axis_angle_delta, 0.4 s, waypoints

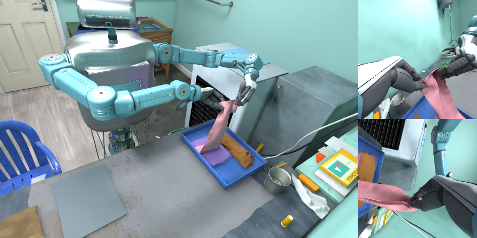R 459 327 305, 66 55 -51, -57 81 13, 0, tips 13 41 125, 23 48 125, 2 49 127. L 481 403 320, 9 -55 -83, -86 38 -34, 0, tips 15 -38 125, 21 -50 125, 4 -48 125. Base. Camera 945 -253 814, -62 46 -64, 53 84 9

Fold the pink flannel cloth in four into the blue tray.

right position: -2.1 0.5 1.8; rotation: -0.14 0.41 0.90 3.1; thumb: 0.5 2.5 -1.1; index: -0.4 -1.5 -0.7; middle: 0.3 -1.0 -0.6
left position: -2.2 0.5 2.0; rotation: -0.76 0.37 0.53 0.1; thumb: 0.3 -2.8 -1.2; index: -0.2 1.8 -0.9; middle: 0.1 0.8 -0.4
base: 0.0 0.0 0.0
